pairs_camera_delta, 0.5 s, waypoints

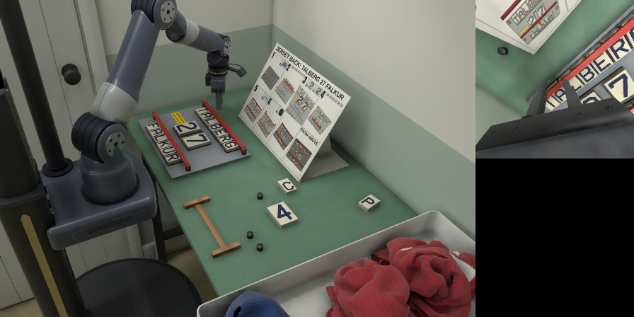R -66 -197 1642, 0 79 62, -3 62 -79, 35. Base. Camera 925, 0 -79 -61

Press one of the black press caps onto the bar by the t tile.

position x=+11 y=-25 z=+33 rotation rx=+0.1 ry=-35.1 rz=-27.1 | base forward=+0 left=+0 turn_left=+0.0
